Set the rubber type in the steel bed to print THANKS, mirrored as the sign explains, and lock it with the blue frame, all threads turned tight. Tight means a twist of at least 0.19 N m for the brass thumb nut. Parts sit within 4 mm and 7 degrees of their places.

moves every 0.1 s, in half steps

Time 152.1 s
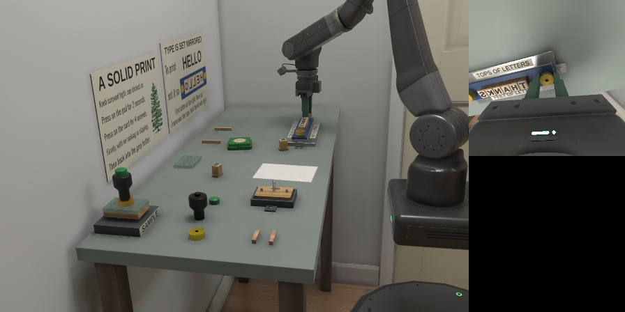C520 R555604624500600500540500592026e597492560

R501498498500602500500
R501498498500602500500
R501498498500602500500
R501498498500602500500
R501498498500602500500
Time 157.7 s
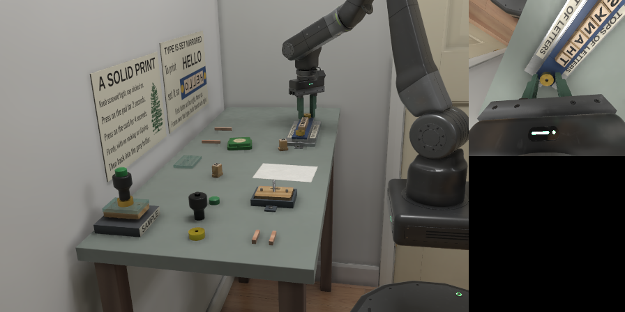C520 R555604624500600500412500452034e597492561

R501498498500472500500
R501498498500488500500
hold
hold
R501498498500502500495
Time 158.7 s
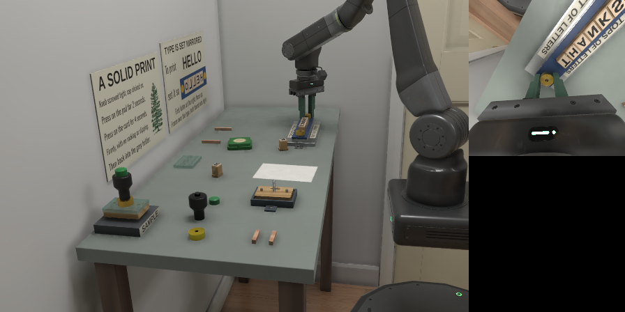C520 R555604624500600500411500455025e597492561

R501498498500570500500
R501498498500588500500
R501498498500592500500
R501498498500572500500
R501498498500548500500
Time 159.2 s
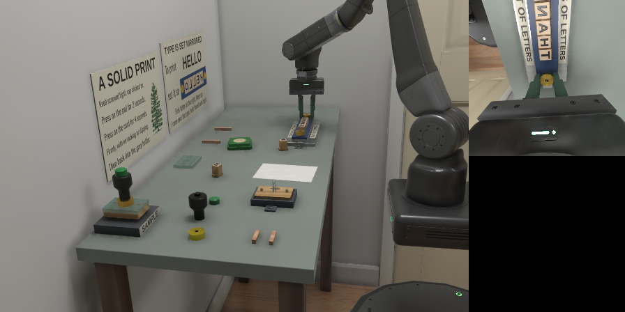C520 R555604624500600500402500522025e597492561

R501498498500536500500
R501498498500534500500
R501498498500534500500
R501498498500538500500
R501498498500562500500
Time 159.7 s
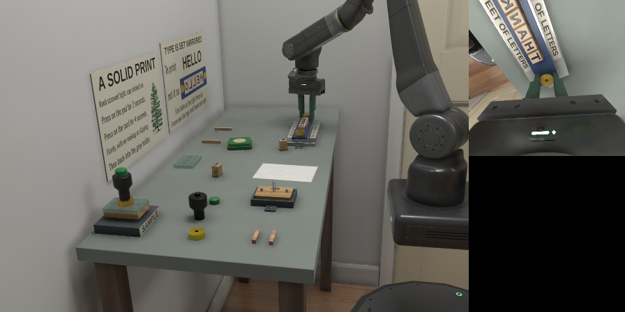C520 R555604624500600500420500560025e597492561

R501498498500588500500
R501498498500598500500
R501498498500596500500
R501498498500574500500
R501498498500548500500
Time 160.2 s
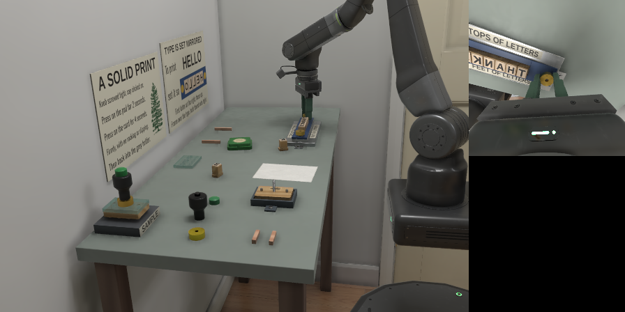C520 R555604624500600500487500599025e597492560

R499498497500536500500
R499498497500532500500
R501498498500532500500
R501498498500538500500
R501498498500562500500
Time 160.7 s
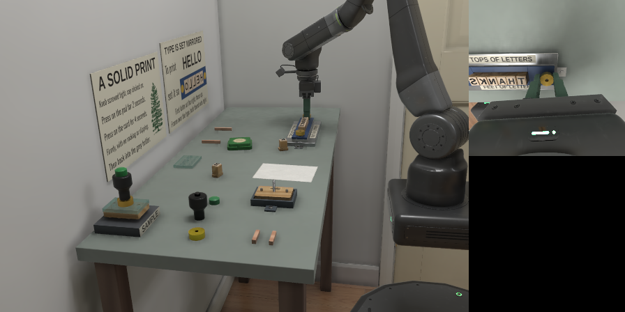C520 R555604624500600500524500597025e597492560

R501498498500588500500
R499498497500600500500
R499498497500602500500
R501498498500602500500
R501498498500602500500
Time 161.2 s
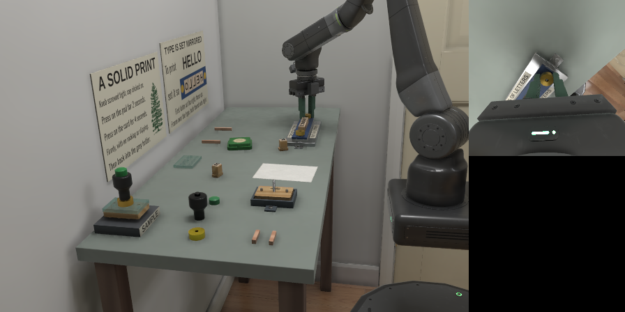C520 R555604624500600500593500537025e597492560

R501498498500602500500
R501498498500602500500
R501498498500602500500
R501498498500602500500
R501498498500602500500
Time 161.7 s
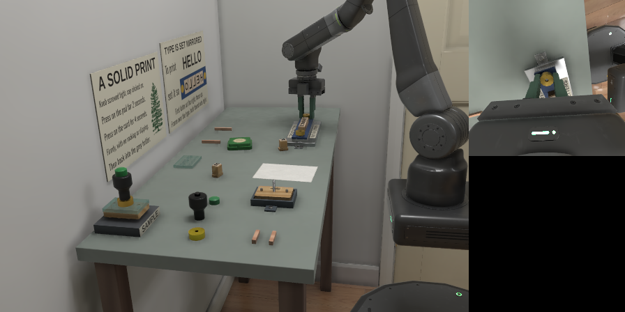C520 R555604624500600500583500444025e597492561

R501498498500602500500
R501498498500602500500
R501498498500602500500
R501498498500602500500
R501498498500600500500
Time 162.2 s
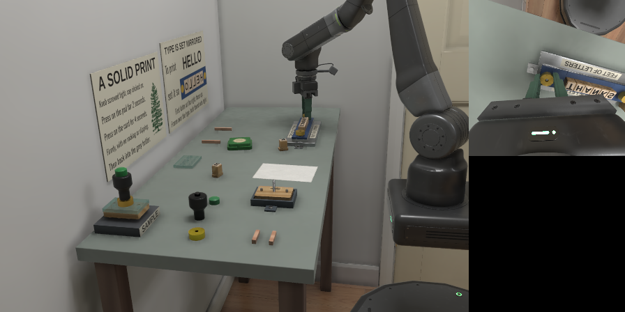C520 R555604624500600500500500400025e597492561

R501498498500592500500
R501498498500580500510
R501498498500554500500
R501498498500528500500
R501498498500512500500
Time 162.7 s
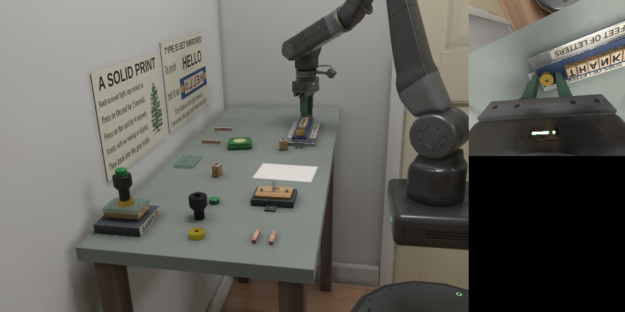C520 R555604624500600500449500414035e597492561

hold
hold
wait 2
R501498498502492501500
R501498498502480501500
R501498498500456500500
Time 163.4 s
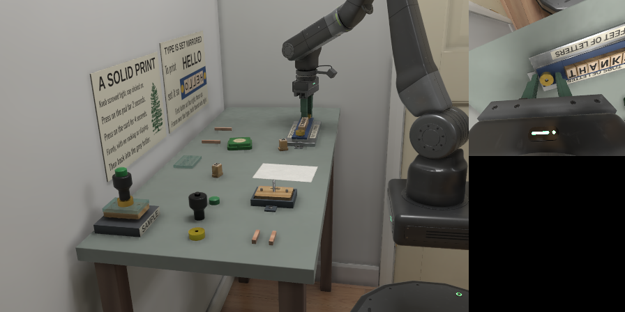C520 R555604624500600500454500411035e597492560

R501500498500432500500
R501500498500414500500
R501498498500402500500
R501498498500398500500
R501498498500398500500
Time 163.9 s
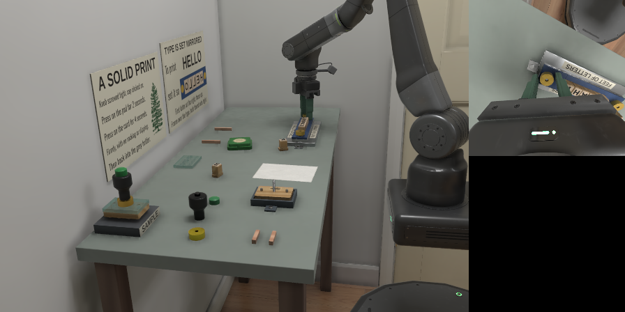C520 R555604624500600500534500406035e597492561

R501498498500398500500
R501500498500398500500
R501500498500398500500
R501498498500400500500
R501498498500400500500
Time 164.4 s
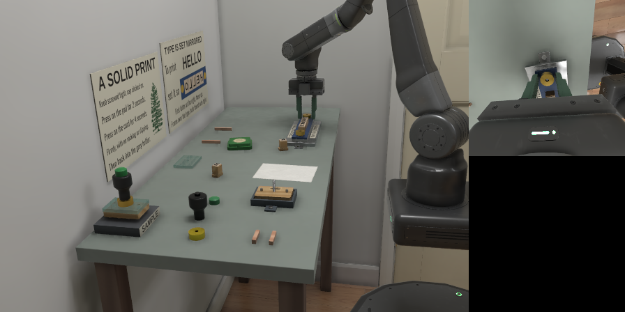C520 R555604624500600500597500476035e597492561

R503498499500398500500
R503498499500398500500
R501498498502398501500
R501500498502398501500
R501500498500398500500
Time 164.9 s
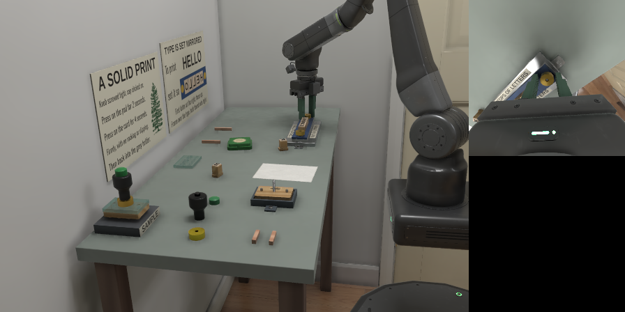C520 R555604624500600500574500567035e597492560

R501498498500398500500
R501498498500398500500
R501498498501398498500
R501500498503398499500
R501500498500398500500
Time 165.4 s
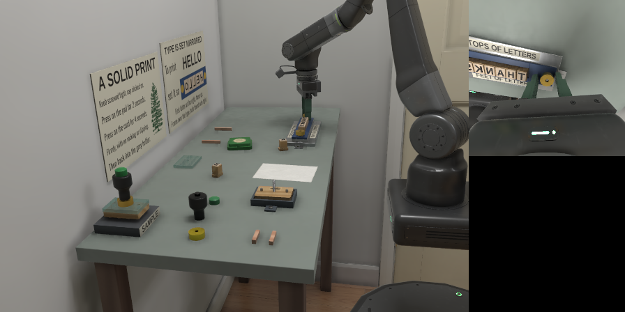C520 R555604624500600500495500600035e597492560

R503498499500398500500
R500498500500400500500
R501498498500400500500
R501498498500398500500
R501498498500398500500
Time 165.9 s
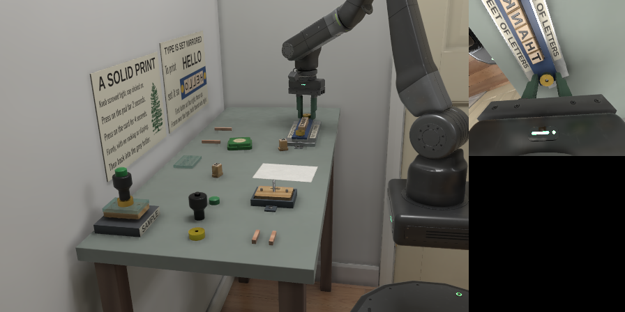C520 R555604624500600500410500544035e597492561

R501498498500398500500
R501500498502400501500
R501500498502408501500
R501498498500420500486
R501498498500446500500
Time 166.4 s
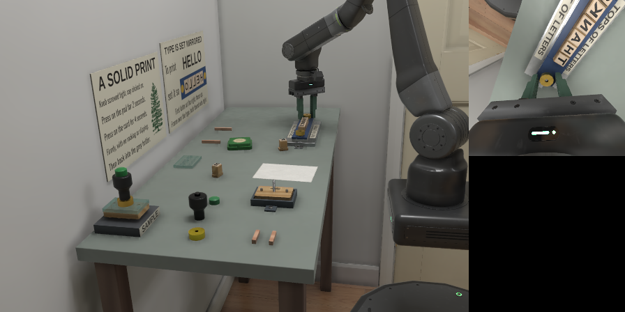C520 R555604624500600500410500457035e597492560

R501498498500472500500
R501498498500488500500
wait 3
R501500498500500500493
R501500498500500500504
hold
hold
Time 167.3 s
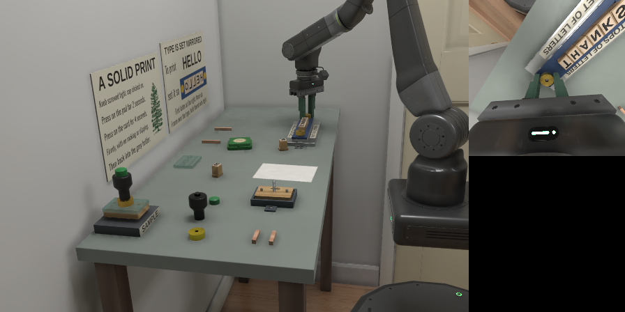C520 R555604624500600500416500446026e597492560

R501500498500508500500
R501500498499520502500
R501500498499544502500
R501500498500568500500
R501500498500588500500
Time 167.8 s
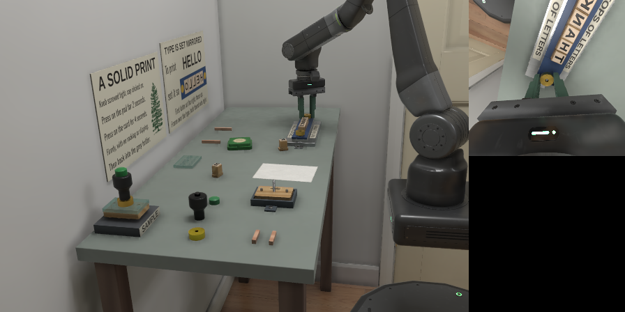C520 R555604624500600500401500484026e597492560

R501500498499598502500
R501500498499600502500
R501500498500602500500
R501500498500602500500
R501500498500598500500
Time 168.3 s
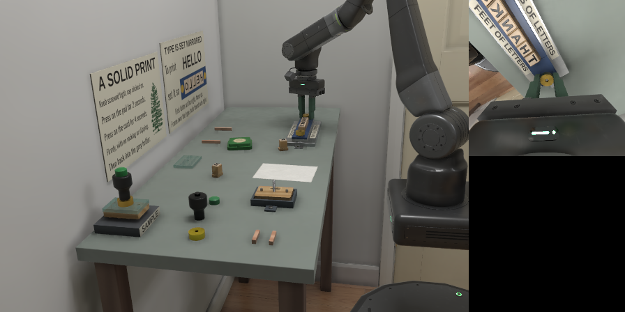C520 R555604624500600500424500565025e597492561

R501500498500574500500
R501498498500500500500
hold
hold
hold
hold
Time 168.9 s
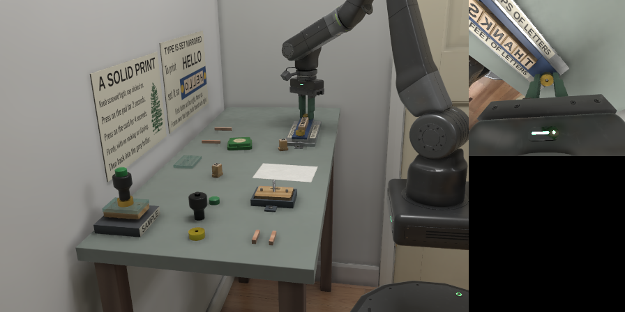C520 R555604624500600500437500578025e597492561

R501498498500498500500
R501498498500512500500
R501498498500526500500
R501498498500536500500
R501498498500536500500
R503498499500524500500
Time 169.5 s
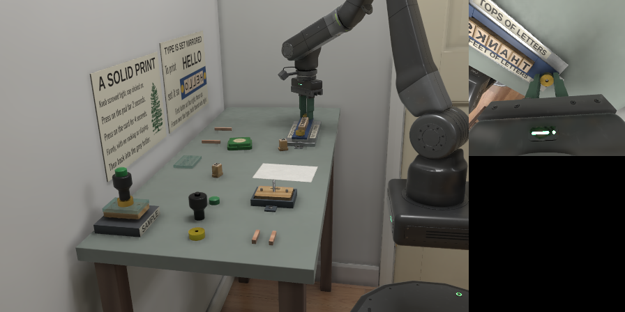C520 R555604624500600500454500589026e597492561

hold
hold
R501498498500504500510
R501498498500504500509
hold
hold
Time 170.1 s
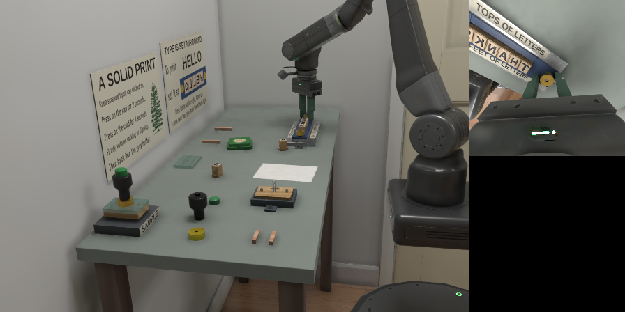C520 R555604624500600500457500590034e597492561

hold
hold
hold
hold
R501494498
R501482498
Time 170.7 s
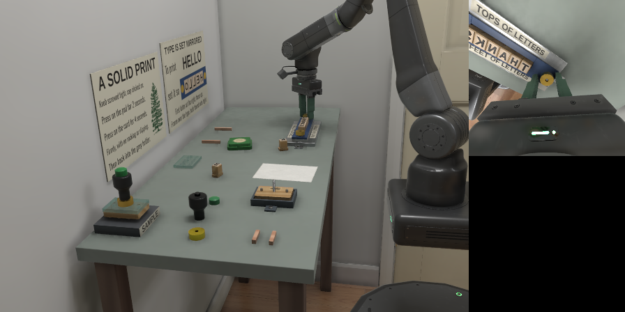C520 R555603624500600499458501591035e597492561

R503460497502500501500
R505438493505500504525
R513422484511500509500
R519420473518500514500
R524438467524500516500
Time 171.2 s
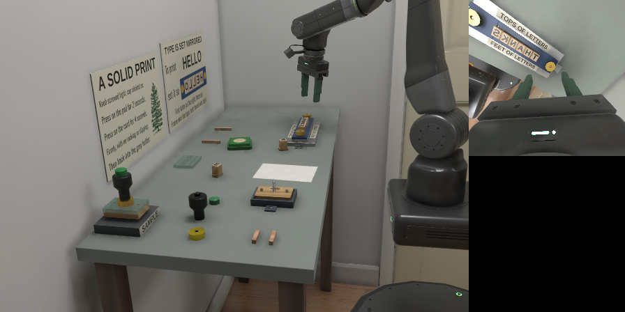C520 R557587621494599508459490591060e609487549

R523460468524500516500
R517480479514500512500
R509494489508500507500
hold
R501500498
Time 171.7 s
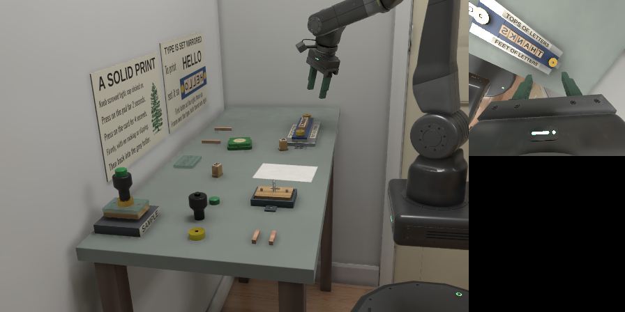C520 R561582616484597521461475588060e620484537

hold
hold
hold
hold
hold
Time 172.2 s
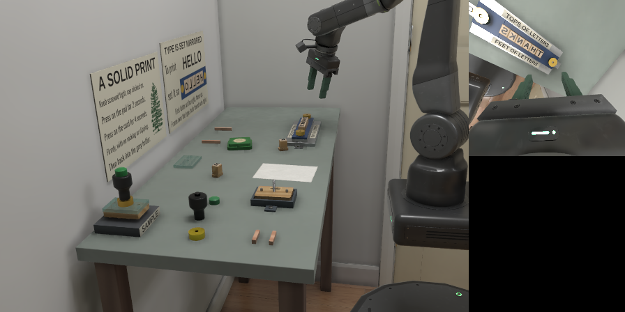C520 R561582616484597520460475588060e620484537

hold
hold
hold
hold
hold
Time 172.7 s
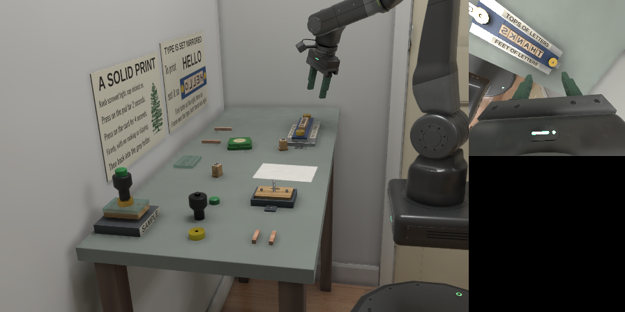C520 R561582616484597520460475588060e620484537

done
